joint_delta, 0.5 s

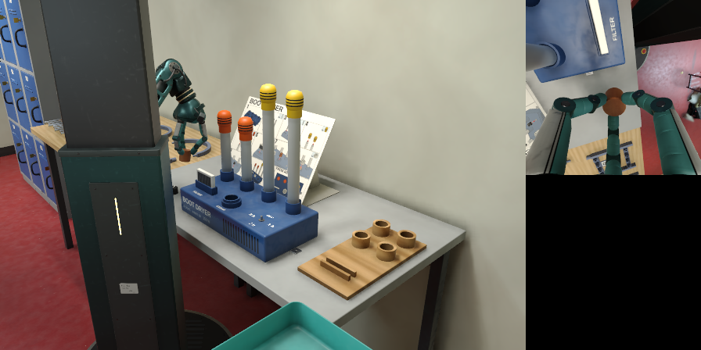R joints 26 -18 141 -33 -109 -134, 198 -111 179, -13 14 -98, 0 99 14, 28, tips 0 -20 151, 19 11 151, -22 12 152. Torso joints 745. Base. Camera -1174 -359 676, 92 1 -39, 0 -100 -1

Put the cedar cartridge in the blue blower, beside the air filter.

R907490521468528385485t500533478i460477466m542475464 B500500500
